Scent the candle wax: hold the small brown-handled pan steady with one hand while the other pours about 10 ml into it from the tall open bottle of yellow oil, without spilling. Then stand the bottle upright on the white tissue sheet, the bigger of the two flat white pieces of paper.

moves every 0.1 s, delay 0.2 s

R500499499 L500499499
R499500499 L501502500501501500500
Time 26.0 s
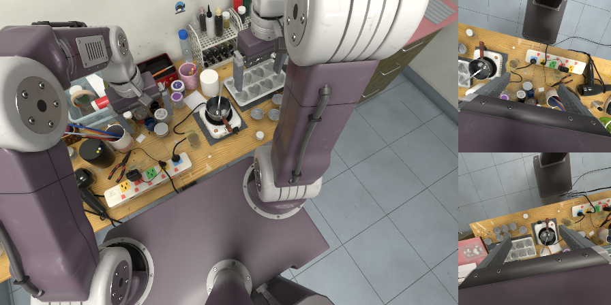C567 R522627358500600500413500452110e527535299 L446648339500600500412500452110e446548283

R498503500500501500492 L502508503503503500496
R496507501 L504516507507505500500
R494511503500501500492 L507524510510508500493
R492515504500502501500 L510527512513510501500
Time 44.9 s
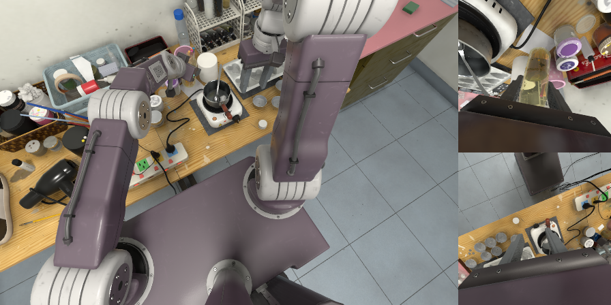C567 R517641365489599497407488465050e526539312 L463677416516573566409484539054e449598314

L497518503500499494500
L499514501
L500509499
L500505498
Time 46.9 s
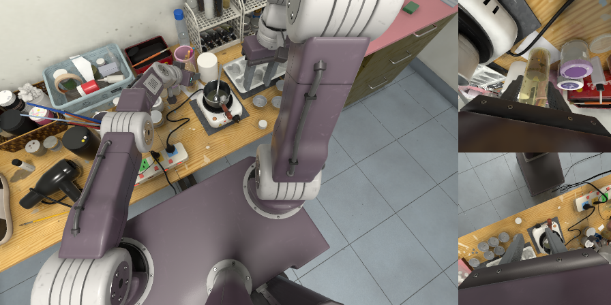C567 R519639365489599496407489465050e526539312 L462688419523571567406499533054e445616314

hold
L499499498500500500500
hold
hold
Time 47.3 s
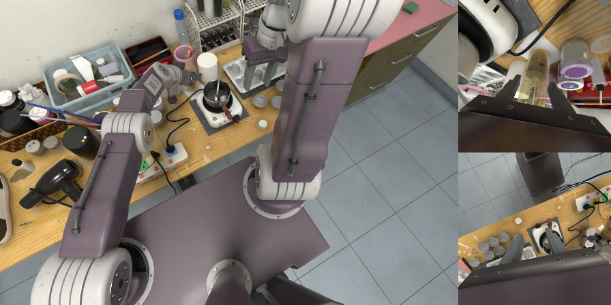C567 R519639365489599496407489465050e526539312 L462688419523570567405500532069e445616314

L500498498
L500496497
L499490494
L497484491
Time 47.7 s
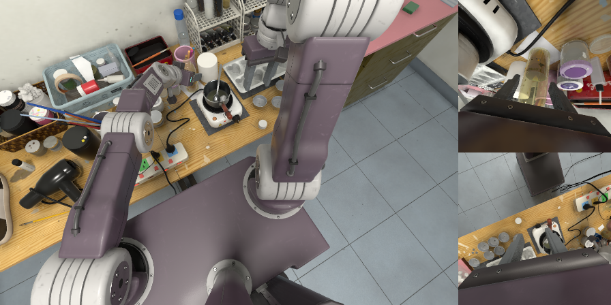C567 R519639365489599496407489465050e526539312 L462688419523571567405500533069e445615314

L495478487
L494472483
L493467480
L492463478
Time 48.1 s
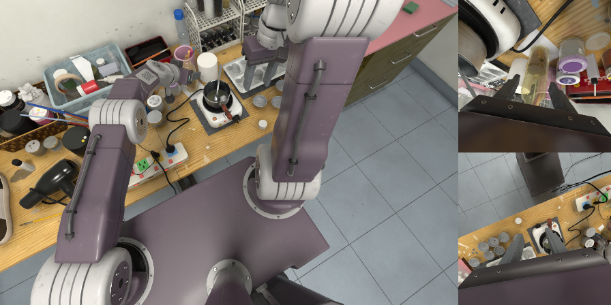C567 R519639365489599496407489465050e526539312 L461682416523570567405500533069e445603314

L493463477
L494465478
L495473482
L496483487
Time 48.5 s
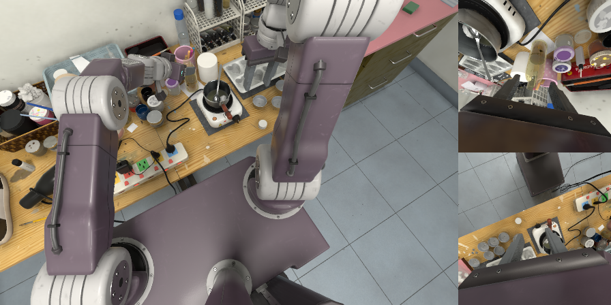C567 R519639365489599496407489465050e526539312 L458667408523570568405500532069e443582310

L498491493
hold
L500499498
hold
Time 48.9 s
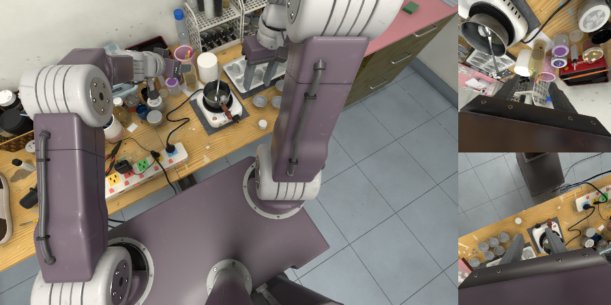C567 R519639365489599496407489465050e526539312 L456659403523570567405500533069e442573306

hold
hold
hold
hold
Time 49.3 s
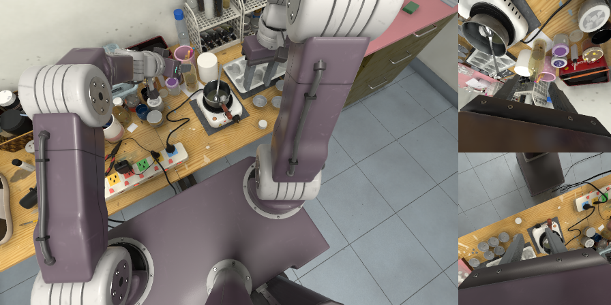C567 R519639365489599496407489465050e526539312 L456659403523571567405500533069e442573306

hold
hold
hold
hold
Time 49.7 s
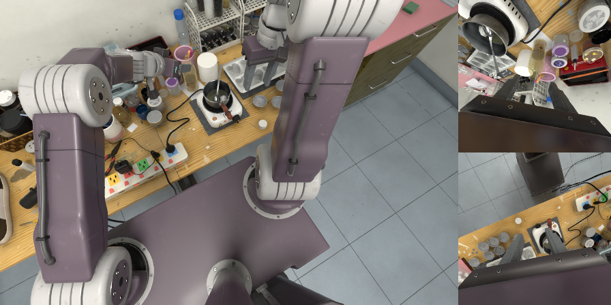C567 R519639365489599496407489465050e526539312 L456659403523571567405500533069e442573306

hold
hold
hold
hold
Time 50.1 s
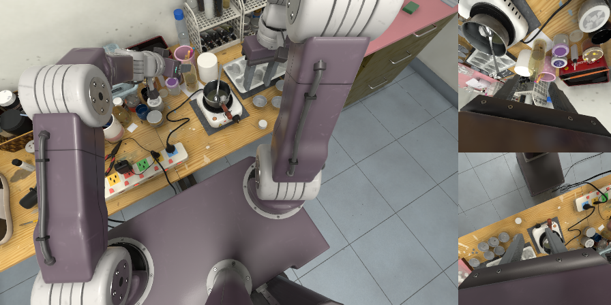C567 R519639365489599496407489465050e526539312 L456659403523571567405500533069e442573306

hold
hold
hold
hold
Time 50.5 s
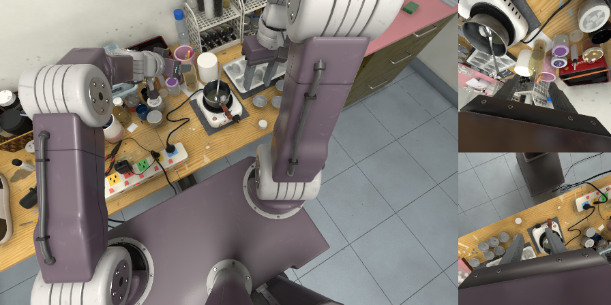C567 R519639365489599496407489465050e526539312 L456659403523571567405500533069e442573306

done
